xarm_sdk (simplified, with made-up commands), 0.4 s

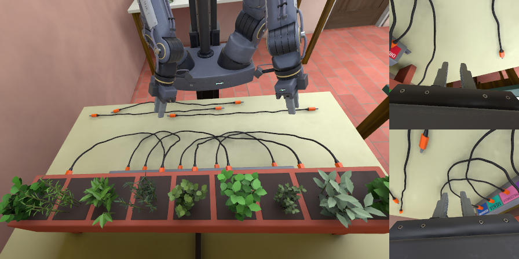R 417 -183 123, 23 -35 -91, 83 56 0, 24. L 448 283 136, 24 34 -91, -82 58 0, 24. Base. Camera 868 2 583, -61 -9 -78, -1 99 -10
right.set_servo_cartesian([416.7, -183.2, 122.5, 179.9, 24.7, 123.8])
right.set_gripper_position(184)
left.set_servo_cartesian([447.7, 283.4, 136.2, -179.8, 24.4, -125.1])
left.set_gripper_position(184)
base.move(0.0, 0.0, 0.0)

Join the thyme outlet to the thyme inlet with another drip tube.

right.set_servo_cartesian([378.1, -169.7, 107.5, 179.9, 24.8, 110.2])
left.set_servo_cartesian([394.0, 355.0, 113.3, -179.9, 24.9, -111.5])
base.move(-0.2, 0.0, 0.0)
